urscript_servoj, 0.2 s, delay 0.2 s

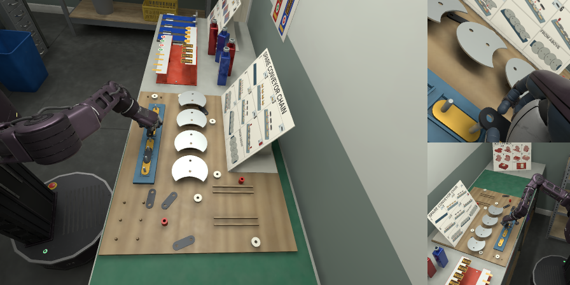R joints 114 28 -118 109 65 -69 104, 537 -66 890, 2 5 -100, 96 -27 0, 11, tips 14 22 91, 15 54 92, 5 38 53, -8 36 48, -18 35 44. Torso joints 543. Base. Camera 524 -642 1527, 27 56 -78, 94 -32 11
servoj([1.9825, 0.4942, -2.0636, 1.8968, 1.1425, -1.2116, 1.8132])
rq_move(220)
set_thumb([0.014, 0.022, 0.091])
set_index([0.015, 0.054, 0.092])
set_middle([0.005, 0.038, 0.053])
set_ring([-0.008, 0.036, 0.048])
set_little([-0.018, 0.035, 0.044])
set_torso([0.543])
set_base([0.000, 0.000, 0.0000])

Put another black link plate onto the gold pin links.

servoj([1.9707, 0.4866, -2.0636, 1.8953, 1.1330, -1.2126, 1.8253])
rq_move(255)
set_thumb([0.014, 0.029, 0.088])
set_index([0.016, 0.045, 0.088])
set_ring([-0.009, 0.036, 0.048])
set_base([0.000, 0.000, -0.0005])
